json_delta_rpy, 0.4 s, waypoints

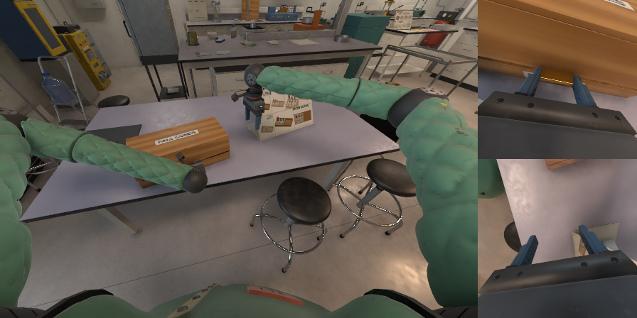R 802 -65 191, 0 0 -100, 89 45 0, 81. L 632 235 64, 77 39 -51, 45 -89 0, 60. Base. Head 0 46. Camera 144 1 623, 69 0 -72, 0 -100 0

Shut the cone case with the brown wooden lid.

{"right": {"position": {"x": 0.0, "y": 0.0, "z": 0.1}}, "left": {"position": {"x": -0.1, "y": -0.4, "z": -7.2}, "rotation": {"roll": 0.1, "pitch": -0.7, "yaw": 0.0}, "grip": 0.50}}
